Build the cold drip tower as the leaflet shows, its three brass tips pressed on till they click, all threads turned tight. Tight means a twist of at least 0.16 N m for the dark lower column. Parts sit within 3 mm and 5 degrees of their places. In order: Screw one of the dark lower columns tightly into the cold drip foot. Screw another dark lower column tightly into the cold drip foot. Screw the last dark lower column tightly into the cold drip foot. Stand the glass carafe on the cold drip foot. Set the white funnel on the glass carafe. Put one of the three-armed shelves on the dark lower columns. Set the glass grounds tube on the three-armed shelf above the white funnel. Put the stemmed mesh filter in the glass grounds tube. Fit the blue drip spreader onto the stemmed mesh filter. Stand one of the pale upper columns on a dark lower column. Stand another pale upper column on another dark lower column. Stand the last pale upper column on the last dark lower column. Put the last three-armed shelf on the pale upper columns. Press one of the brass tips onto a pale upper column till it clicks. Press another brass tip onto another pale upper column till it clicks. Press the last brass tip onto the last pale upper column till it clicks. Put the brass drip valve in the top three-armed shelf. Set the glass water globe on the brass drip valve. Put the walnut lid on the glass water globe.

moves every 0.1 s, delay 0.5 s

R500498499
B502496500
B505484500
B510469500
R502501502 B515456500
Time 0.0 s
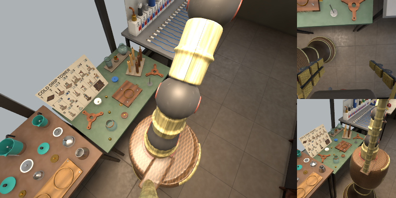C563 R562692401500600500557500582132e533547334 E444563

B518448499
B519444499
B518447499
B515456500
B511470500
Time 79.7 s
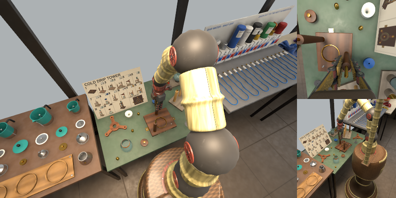C555 R514709383500600500464500593023e525555322 E477555

R500499501500559500500
R500499501500559500500
R500499501500559500500
R501499501500559500500
R501499501500560500500
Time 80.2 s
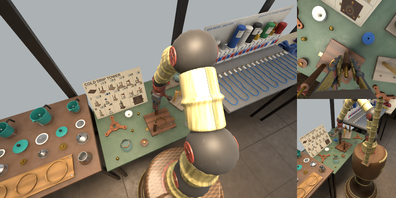C555 R514709383500600500563500578023e525555323 E477555

R501499501500560499500
R501499501500559499500
R501499501500559499500
R501499501500559499500
R501499501500559499500
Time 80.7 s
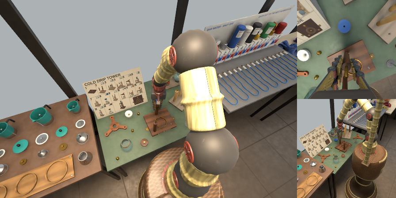C555 R513709383500600500599500487023e525555323 E477555

R502499501500559499500
R502499500500559499500
R502499500500559499500
R502499500500560499500
R502499500500560499500
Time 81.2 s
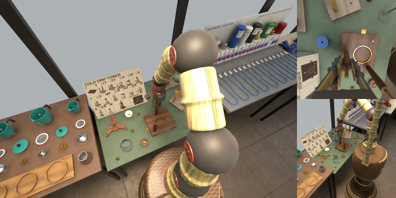C555 R513709383499600500539500408023e525555323 E477555

R502499500500555499500
R502499500500536500500
R502499500500515500500
hold
hold
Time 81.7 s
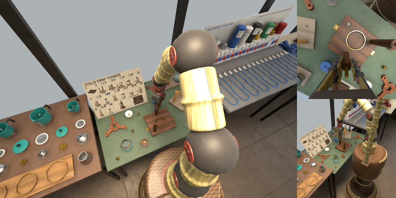C555 R514709383500600500440500420023e525555323 E477555

R501499499500499500510
R501499499500499500509
R502499499500497500500
R502499499500492500500
R502499499500473500500
R501499500500454500500
R500498500500443500500
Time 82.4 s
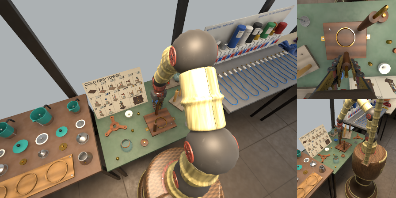C555 R514709383500600500408500461023e525555323 E477555

R500498499500441500500
R500498499500441500500
R501499499500441501500
R501499499500441501500
R501499499500441501500
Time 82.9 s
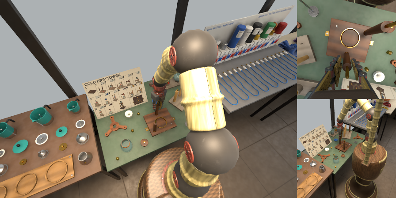C555 R514710383500600500427500432032e525555323 E477555

R500498499500441500500
R500498500500441500500
R501498500500440500500
R501499499500440501500
R501499499500441501500
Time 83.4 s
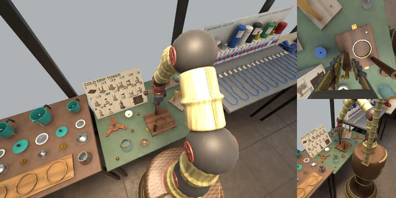C555 R514710383500600500521500402032e525555323 E477555

R500498499500441501500
R500498499500441500500
R501498499501441500500
R501499499501441500500
R501499499500441501500
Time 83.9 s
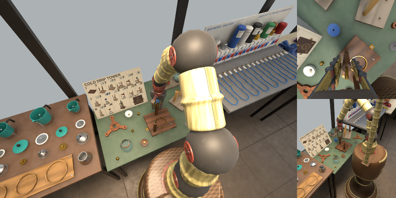C555 R514709383500600500595500468032e525555323 E477555

R500499500500441500500
R500498500500441500500
R500498499500440500500
R501498499500441501500
R501498499500441501500
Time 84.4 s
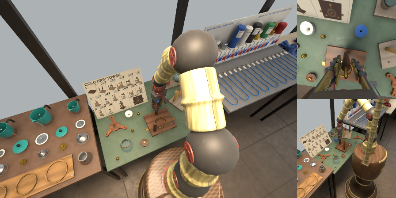C555 R514709383500600500576500565032e525555322 E477555

R501498499500441500500
R500499499501440500500
R500499499500441501500
R500499499500441501500
R501498500500445500500
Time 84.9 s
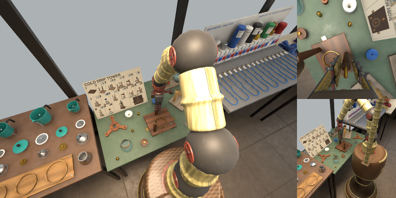C555 R514709383500600500483500598032e525555323 E477555

R501498499501464500500
R500498499500485500500
hold
R500499500500500500500
hold
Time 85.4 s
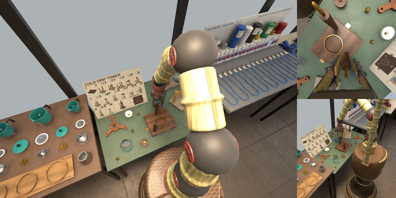C555 R514709383500600500406500535032e525556323 E477555

R501499499500500500484
R501498499
R501498499500502500500
R501498499500504500500
R501499499500517500500
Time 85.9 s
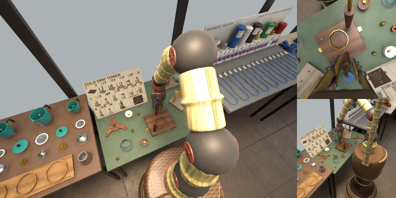C555 R513709383500600500400500503032e525556323 E477555

R500499499500537500500
R500499499501552500500
R501499499500558500500
R501499499500559500500
R501499500500560500500
R501499500500559499490
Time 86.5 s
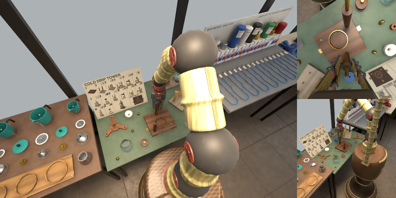C555 R514709383500600500401500513026e525556323 E477555

R500498500500559499500
R500498500500559499500
R500498500500560500500
R500499500500559500500
R500499500500559500500
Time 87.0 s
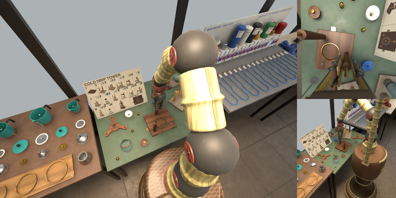C555 R514710383499600500455500589023e525555322 E477555

R500499500500559500500
R500499501500560500500
R501499501501560500500
R501499501501559500500
R501499501501559500500
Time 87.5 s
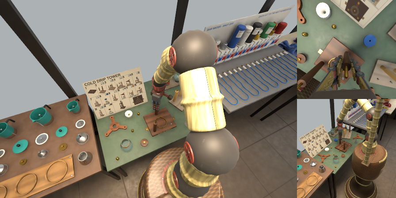C555 R514710383500600500554500584023e525556323 E477555

R501499501500559499500
R501499501500560499500
R501499501500560499500
R501498501501559499500
R501498501501559499500
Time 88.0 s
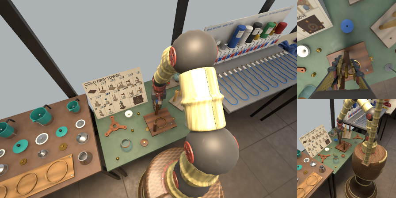C555 R514710383500600500600500497023e525556323 E477555

R501498501500559499500
R502498501500559500500
R502498501500559499500
R502498500500560499500
R502498500500560499500
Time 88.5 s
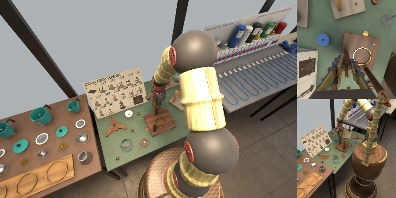C555 R513710383499600500548500412023e525556323 E477555

R502499500500559500500
R502498500500547499500
R502498500500525499500
hold
hold
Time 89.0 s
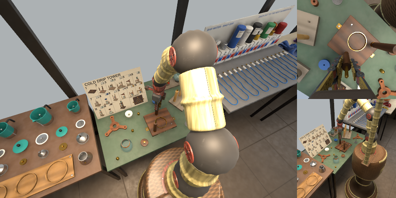C555 R514710383500600500449500414023e525556323 E477555

hold
R502498500500499500510
R502498500500499500509
R501498500500497500500
R501498500500492500500
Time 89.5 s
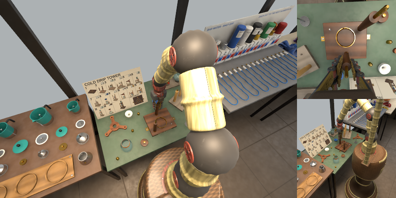C555 R514710383500600500408499461023e525556323 E477555

R501499499501474500500
R501499499501456500500
R501499499500446500500
R501498499500445500500
R500499499500445500500
R500498499500445501500
R500498499500444501500
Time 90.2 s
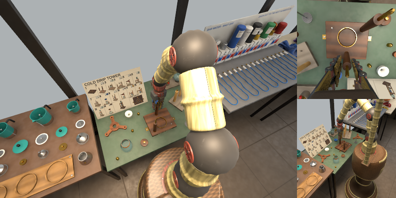C555 R513710383500600500415500448032e525556323 E477555

R501498499500444500500
R501499499500444500500
R501499500500445500500
R501499500500445501500
R501498499500444501500
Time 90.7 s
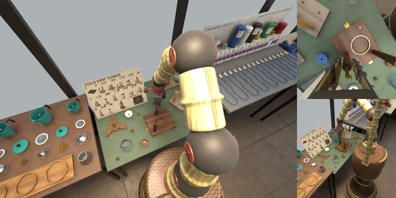C555 R513710383500600500493500400032e525556323 E477555

R501498499500444500500
R500498499501448500500
R500499499500466500500
R500499499500486500500
hold
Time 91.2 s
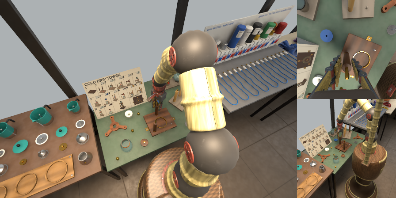C555 R514710383500600500579500438032e525556323 E477555

hold
hold
R501498499500500500479
R501498499500501500500
R501498500500503500500
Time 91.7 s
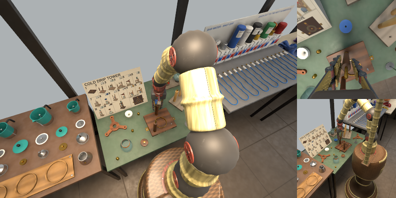C555 R514710383500600500600500503032e525556323 E477555

R500499500500508500500
R500499499500523500500
R501499499500539500500
R501499499500548500500
R501499499500550500500
R500499499500551500500
R500499499500551500500
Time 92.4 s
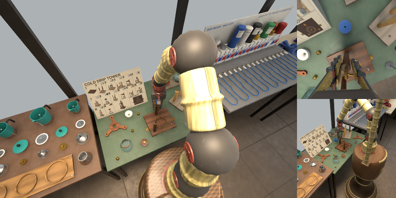C555 R514710383500600500600500498025e525556323 E477555

R500499499500551500500
R500499500500551499500
R500499500500551499500
R500499500500549500500
R500499500500542500500
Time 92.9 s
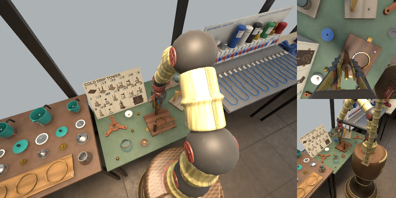C555 R514710383500600500570500428023e525556323 E477555

R500499501500534500500
R500499501500530500500
R500499501500527500500
R500499501500518500500
hold
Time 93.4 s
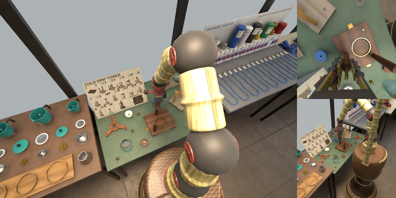C555 R514710383500600500489500401023e525556323 E477555

hold
hold
R501498499500500500500
hold
hold
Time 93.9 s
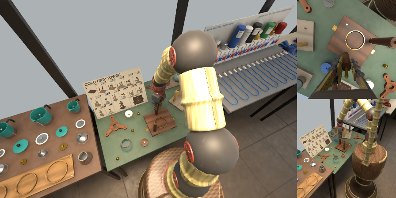C555 R514710383500600500444500417023e525556323 E477555

hold
hold
hold
hold
hold
R501498499500500500513
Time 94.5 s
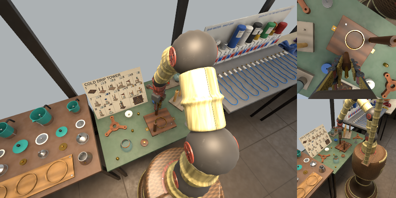C555 R514710383500600500443500418023e525556322 E477555

hold
hold
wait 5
R500487500500501500506
R501473501
R501458501501500500500
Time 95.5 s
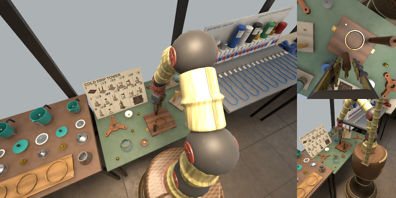C555 R514710383500600500443500418036e525556322 E477555

R503452500500498500500
R510452506500491500500
R521460513500481500500
R534474521499470500500
R543485526499462500500
R547492528499457500500
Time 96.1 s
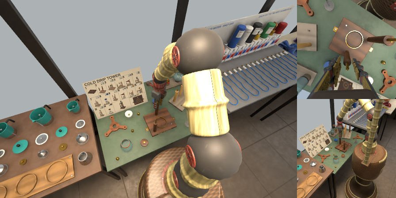C555 R514701383500600500442500419039e526551317 E477555

R548494528500456500500
R548495528501456500500
R547496527501456500500
R547496528501456499500
R547497528501456499500
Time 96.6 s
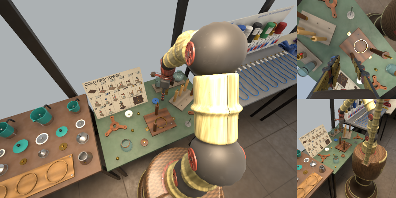C555 R526684391500600500477500403042e532546312 E477555

R547499528501456499500
R547500528501456500500
R547499528501456500500
R546500527501456499500
R546501527501456499500
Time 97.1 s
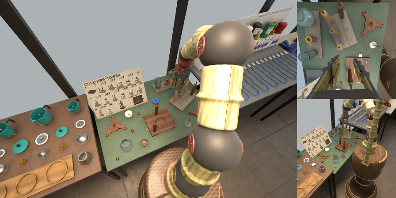C555 R550682405499600500551500414042e541550321 E477555

R544503527501458499500
R538506523501464500500
R529507517501472500500
R516504509502484499500
hold
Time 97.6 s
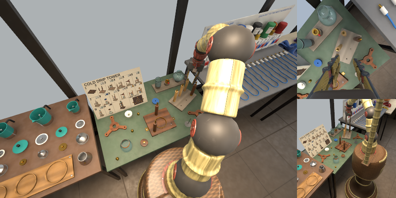C555 R574683419499600499596501473042e552559332 E477555

R499498498501499499500
R498498498
hold
R499504499
R498514497
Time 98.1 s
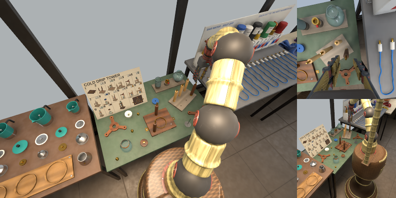C555 R591686429499600499596501528042e561568341 E477555

R497524496
R497531496
R498534497501500499500
R499536498
R499532498
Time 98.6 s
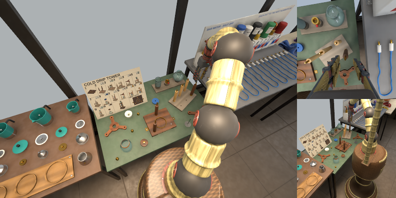C555 R591686430500600500596500529042e561568341 E477555

R499527498
R500517499
hold
R500498499
R499497498
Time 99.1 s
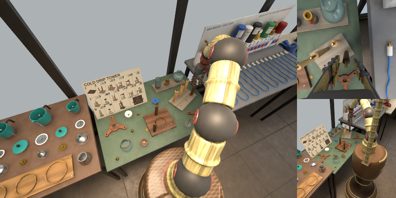C555 R590703429500600500596500529042e562575346 E477555

hold
hold
hold
hold
R499497498
